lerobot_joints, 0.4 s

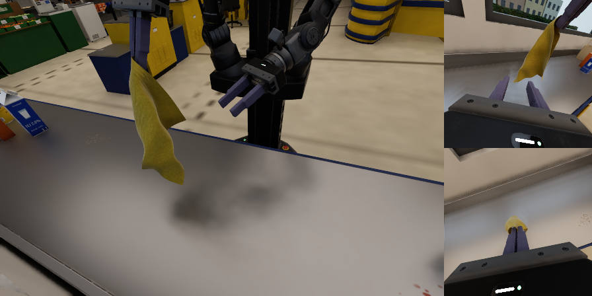R joints -46 43 -45 50 -1 75 18, 673 -91 1185, 43 -10 -90, -13 -99 5, 2. L joints 10 9 12 129 120 21 -156, 593 80 1057, 75 -52 -40, -57 -82 0, 45. Torso joints 541. Camera 1010 270 1329, -65 -36 -67, -40 91 -10
{"right_j1.pos": -45.9, "right_j2.pos": 43.4, "right_j3.pos": -44.8, "right_j4.pos": 50.4, "right_j5.pos": -1.2, "right_j6.pos": 74.7, "right_j7.pos": 17.7, "right_grip.pos": 2, "left_j1.pos": 9.7, "left_j2.pos": 8.9, "left_j3.pos": 11.8, "left_j4.pos": 128.7, "left_j5.pos": 119.8, "left_j6.pos": 21.0, "left_j7.pos": -156.4, "left_grip.pos": 41, "t1.pos": 540.9}

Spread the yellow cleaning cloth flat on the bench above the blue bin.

{"right_j1.pos": -44.0, "right_j2.pos": 45.5, "right_j3.pos": -44.4, "right_j4.pos": 45.3, "right_j5.pos": 3.3, "right_j6.pos": 78.6, "right_j7.pos": 28.9, "right_grip.pos": 0, "left_j1.pos": 9.7, "left_j2.pos": 8.9, "left_j3.pos": 11.8, "left_j4.pos": 128.7, "left_j5.pos": 119.7, "left_j6.pos": 21.0, "left_j7.pos": -156.4, "left_grip.pos": 41, "t1.pos": 540.9}
